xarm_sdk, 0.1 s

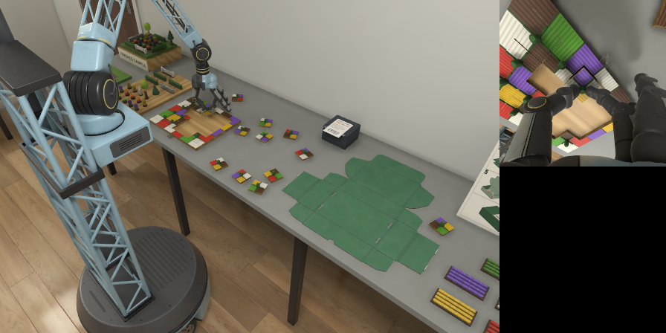R 610 151 51, 0 0 -100, 74 -68 0, 9, tips 0 -17 176, 30 99 175, 0 15 178, -30 102 174. Base. Camera -286 -1078 999, 51 54 -66, 71 -70 -2
arm.set_servo_cartesian([609.7, 151.2, 51.4, -180.0, 0.2, 47.5])
arm.set_gripper_position(50)
arm.move_thumb(0.0, -17.3, 175.5)
arm.move_index(30.3, 99.0, 175.2)
arm.move_middle(0.0, 14.9, 177.6)
arm.move_ring(-30.3, 102.4, 173.7)
base.move(0.0, 0.0, 0.0)

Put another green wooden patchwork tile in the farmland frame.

arm.set_servo_cartesian([609.8, 151.4, 43.2, -180.0, 0.2, 47.5])
arm.set_gripper_position(0)
arm.move_thumb(0.0, -10.5, 173.3)
arm.move_index(30.3, 98.8, 175.3)
arm.move_middle(0.0, 4.1, 173.5)
arm.move_ring(-30.3, 108.6, 169.4)
base.move(0.1, 0.0, 0.0)
